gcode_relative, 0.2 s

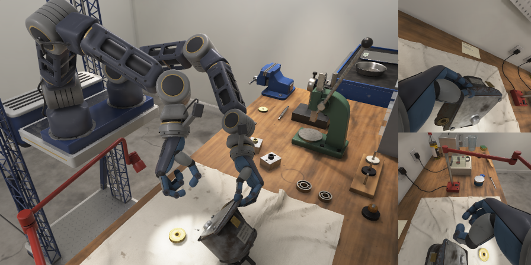R 838 -295 261, 71 1 -71, -32 -89 -33, 6, tips 15 26 90, 15 53 91, 6 37 62, -9 34 55. L 889 -163 158, 0 -96 -29, -87 -15 48, 0, tips 13 -35 104, 17 -46 105, 4 -46 105, -10 -46 103. Camera 1123 -674 704, -48 70 -54, 83 56 -1

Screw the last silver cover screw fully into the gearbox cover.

T2 G91 G1 X-16.4 Y-0.5 Z-1.1 A0.1 B-6.3 C0.3 S0.0
